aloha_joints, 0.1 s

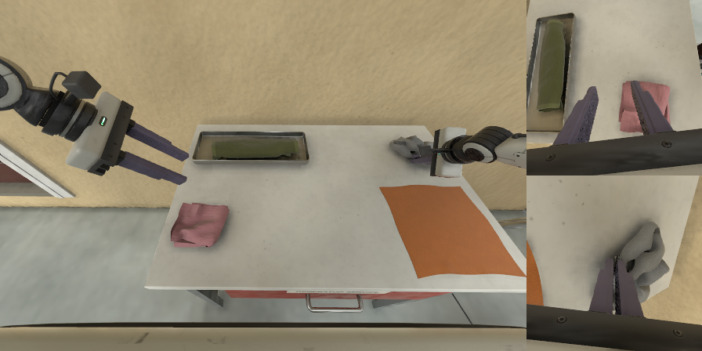R joints 87 64 -117 78 63 -32 -44, 610 -518 824, 58 -16 -80, 79 -12 60, 4. L joints 87 72 -83 119 109 -62 -42, 425 179 1000, 16 -57 -80, -99 -12 -11, 50. Torso joints 366. Base. Head 0 52. Camera 145 0 1328, 62 0 -79, 0 -100 0
[1.520, 1.263, -1.453, 2.078, 1.907, -1.077, -0.741, 0.39, 1.524, 1.124, -2.040, 1.357, 1.104, -0.555, -0.773, 0.03, 0.366, 0.000, 0.000, 0.000, 0.002, 0.907]

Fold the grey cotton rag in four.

[1.520, 1.263, -1.453, 2.079, 1.907, -1.077, -0.741, 0.39, 1.524, 1.124, -2.040, 1.357, 1.104, -0.555, -0.773, 0.00, 0.366, 0.000, 0.000, 0.000, 0.002, 0.908]
